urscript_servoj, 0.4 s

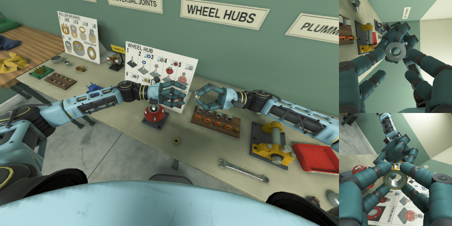R joints 65 67 -86 107 -2 49 106, 431 -82 236, 0 100 0, 57 0 82, 10, tips 19 -13 129, 19 14 129, -19 16 130, -19 -16 130. L joints 56 52 -75 108 -16 37 -103, 432 -13 235, 0 -100 0, -7 0 100, 29, tips 19 23 131, 19 -23 131, -19 -23 131, -19 23 131. Torso joints 735. Base. Head 6 57. Camera 124 6 572, 55 5 -84, 10 -100 0
servoj([1.1393, 1.1699, -1.4924, 1.8749, -0.0385, 0.8632, 1.8462]) # right
rq_move(232) # right
set_thumb([0.019, -0.013, 0.129]) # right
set_index([0.019, 0.014, 0.129]) # right
set_middle([-0.019, 0.016, 0.130]) # right
set_ring([-0.019, -0.016, 0.130]) # right
servoj([0.9814, 0.9131, -1.3042, 1.8845, -0.2775, 0.6373, -1.7953]) # left
rq_move(188) # left
set_thumb([0.019, 0.023, 0.131]) # left
set_index([0.019, -0.023, 0.131]) # left
set_middle([-0.019, -0.023, 0.131]) # left
set_ring([-0.019, 0.023, 0.131]) # left
set_torso([0.735])
set_base([0.000, 0.000, 0.0000])
set_head([0.0960, 0.9873])

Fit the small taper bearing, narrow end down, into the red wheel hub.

rq_move(255) # right
set_thumb([0.019, -0.005, 0.126]) # right
set_index([0.019, 0.000, 0.124]) # right
set_middle([-0.019, -0.001, 0.123]) # right
set_ring([-0.019, 0.000, 0.123]) # right
servoj([1.0003, 0.8277, -1.3278, 1.8682, -0.3104, 0.5694, -1.7699]) # left
rq_move(187) # left
set_middle([-0.019, -0.022, 0.131]) # left
set_ring([-0.019, 0.022, 0.131]) # left
set_base([0.000, 0.000, -0.0002])
